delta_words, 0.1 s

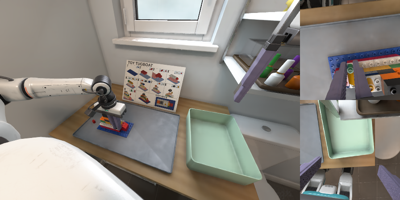R 281 153 161, 0 100 0, 85 0 -52, 128. L -175 455 317, 0 100 0, -96 0 30, 14. Base. Head 31 40. Camera 512, 0 64 77, 100 0 0

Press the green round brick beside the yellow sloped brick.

R away 1 L tipaway 0 open 15
